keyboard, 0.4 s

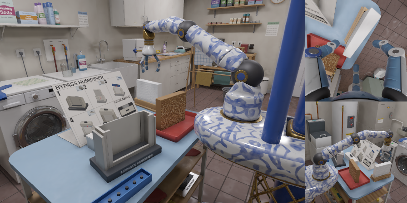R -23 213 1197, 0 100 0, 67 0 74, 90, tips 0 -53 146, 46 27 147, -46 27 147. Base. Camera 1294, 0 34 94, 100 1 0

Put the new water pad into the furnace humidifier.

> a2 f26 w10 e1
